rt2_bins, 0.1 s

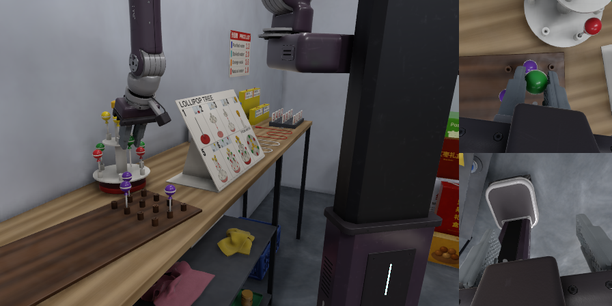R 329 -248 323, 0 0 -100, 0 -100 0, 94. L 106 572 179, 39 24 -89, 51 -86 -1, 25. Base. Camera -768 512 401, 93 -22 -28, -22 -98 3

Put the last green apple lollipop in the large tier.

0 128 128 128 128 128 128 0 134 130 125 128 128 115 255 128 128 128
